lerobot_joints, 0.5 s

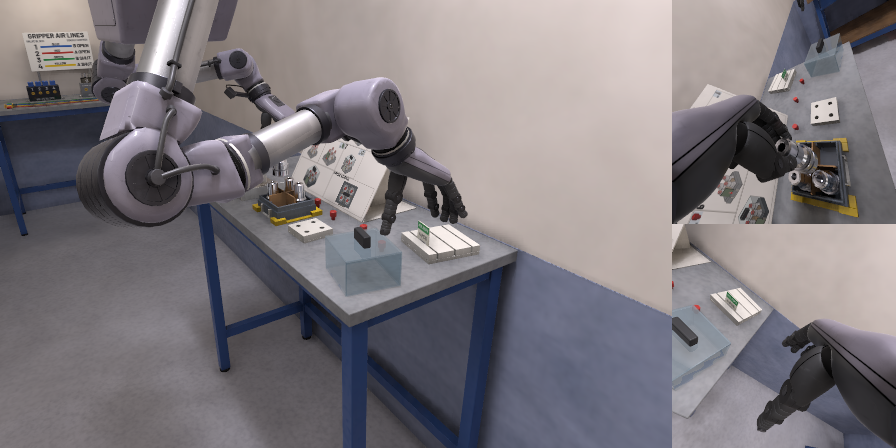R joints -38 21 141 6 -65 18, 283 -312 196, 0 0 -100, 100 0 0, 96, tips 15 -12 123, 26 105 124, 5 106 125, -16 106 122, -40 102 103. L joints -21 42 131 60 -69 -35, 331 287 189, 0 0 -100, -51 86 0, 21, tips 15 -29 124, 22 -65 125, 5 -65 126, -12 -43 56, -28 -40 51. Torso joints 660. Base. Camera -210 -852 501, 49 78 -40, 84 -54 -1
{"right_j1.pos": -38.2, "right_j2.pos": 21.2, "right_j3.pos": 141.2, "right_j4.pos": 5.8, "right_j5.pos": -65.2, "right_j6.pos": 18.0, "right_grip.pos": 100, "right_thumb_x.pos": 15.0, "right_thumb_y.pos": -12.0, "right_thumb_z.pos": 123.1, "right_index_x.pos": 25.9, "right_index_y.pos": 105.4, "right_index_z.pos": 124.4, "right_middle_x.pos": 5.0, "right_middle_y.pos": 106.3, "right_middle_z.pos": 125.3, "right_ring_x.pos": -16.1, "right_ring_y.pos": 106.2, "right_ring_z.pos": 121.7, "right_little_x.pos": -39.7, "right_little_y.pos": 102.0, "right_little_z.pos": 103.2, "left_j1.pos": -21.1, "left_j2.pos": 42.0, "left_j3.pos": 130.8, "left_j4.pos": 59.8, "left_j5.pos": -69.4, "left_j6.pos": -35.2, "left_grip.pos": 22, "left_thumb_x.pos": 14.6, "left_thumb_y.pos": -28.8, "left_thumb_z.pos": 123.9, "left_index_x.pos": 22.1, "left_index_y.pos": -65.0, "left_index_z.pos": 125.3, "left_middle_x.pos": 5.0, "left_middle_y.pos": -64.9, "left_middle_z.pos": 125.5, "left_ring_x.pos": -11.8, "left_ring_y.pos": -42.8, "left_ring_z.pos": 55.6, "left_little_x.pos": -27.7, "left_little_y.pos": -39.9, "left_little_z.pos": 50.6, "t1.pos": 659.8, "forward.pos": 0.0, "left.pos": 0.0, "turn_left.pos": 0.0}

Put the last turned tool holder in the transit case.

{"right_j1.pos": -38.2, "right_j2.pos": 21.1, "right_j3.pos": 141.1, "right_j4.pos": 5.8, "right_j5.pos": -65.1, "right_j6.pos": 18.0, "right_grip.pos": 100, "right_thumb_x.pos": 15.0, "right_thumb_y.pos": -12.0, "right_thumb_z.pos": 123.1, "right_index_x.pos": 25.9, "right_index_y.pos": 105.4, "right_index_z.pos": 124.4, "right_middle_x.pos": 5.0, "right_middle_y.pos": 106.3, "right_middle_z.pos": 125.3, "right_ring_x.pos": -16.1, "right_ring_y.pos": 106.2, "right_ring_z.pos": 121.8, "right_little_x.pos": -39.7, "right_little_y.pos": 102.0, "right_little_z.pos": 103.2, "left_j1.pos": -21.7, "left_j2.pos": 26.7, "left_j3.pos": 128.4, "left_j4.pos": 50.4, "left_j5.pos": -75.6, "left_j6.pos": -43.4, "left_grip.pos": 7, "left_thumb_x.pos": 19.6, "left_thumb_y.pos": -65.4, "left_thumb_z.pos": 107.0, "left_index_x.pos": 20.1, "left_index_y.pos": -45.2, "left_index_z.pos": 118.2, "left_middle_x.pos": 5.0, "left_middle_y.pos": -45.9, "left_middle_z.pos": 116.7, "left_ring_x.pos": -11.6, "left_ring_y.pos": -42.4, "left_ring_z.pos": 55.8, "left_little_x.pos": -27.3, "left_little_y.pos": -39.2, "left_little_z.pos": 51.1, "t1.pos": 660.0, "forward.pos": 0.0, "left.pos": 0.1, "turn_left.pos": 0.0}
